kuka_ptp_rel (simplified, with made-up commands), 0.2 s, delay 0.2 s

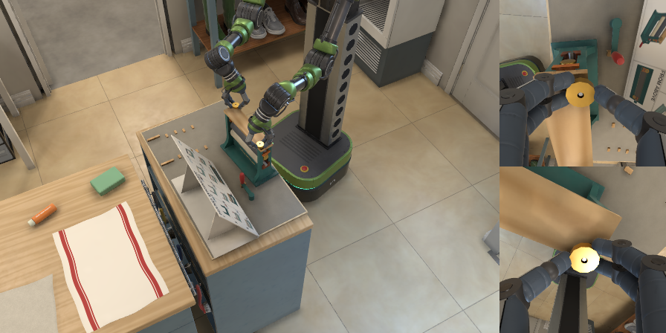R joints -26 45 59 40 -98 102, 629 122 1104, 0 -1 -100, 37 -93 1, 19, tips 0 -19 143, 12 18 145, -12 18 145. L joints 14 34 78 20 -78 150, 706 343 1105, -1 0 -100, 95 -31 -1, 19, tips 0 18 143, 12 -17 145, -12 -19 145. Torso joints 780. Base. Camera 1570 1248 2571, -41 -46 -79, -73 68 -2

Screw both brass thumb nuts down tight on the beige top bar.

R: PTP_REL {A1 -2.33, A2 -2.58, A3 4.54, A4 -14.42, A5 7.02, A6 23.29}
R: GRIP(4.5)
R: SET_thumb({thumb_x 0.0, thumb_y -1.7, thumb_z 1.1})
R: SET_index({index_x 0.0, index_y 2.8, index_z 2.4})
R: SET_middle({middle_x 0.0, middle_y 2.2, middle_z 2.7})
L: PTP_REL {A1 0.42, A2 5.39, A3 -9.98, A4 3.74, A5 -10.98, A6 -20.64}
L: GRIP(4.1)
L: SET_thumb({thumb_x 0.0, thumb_y 3.3, thumb_z 1.8})
L: SET_index({index_x 0.0, index_y -2.4, index_z 1.3})
L: SET_middle({middle_x 0.0, middle_y -3.2, middle_z 1.0})
